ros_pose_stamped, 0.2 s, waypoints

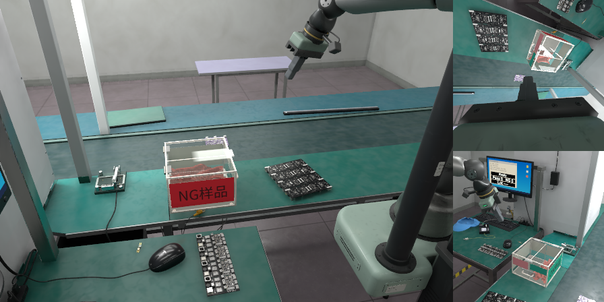R 382 285 424, 23 35 -91, -41 88 24, 0. Camera -549 634 754, 84 -14 -52, -17 -99 0
pose: {position: {x: 0.3821, y: 0.2851, z: 0.4244}, orientation: {x: -0.191, y: 0.958, z: 0.154, w: 0.150}}
gripper: {position: 0.0000}

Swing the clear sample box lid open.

pose: {position: {x: 0.3891, y: 0.2977, z: 0.3897}, orientation: {x: -0.240, y: 0.931, z: 0.196, w: 0.192}}
